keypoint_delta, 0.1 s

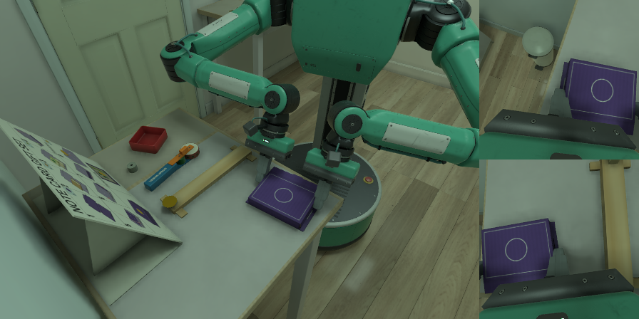R 27 572 539, -24 91 -34, -82 -1 57, 0. L 160 573 448, -24 90 -36, -83 0 56, 0. Base. Camera 598, -3 68 73, 100 5 0

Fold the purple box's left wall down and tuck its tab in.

R495493503505500497497500502 L504497495500500502500501502 B500500500
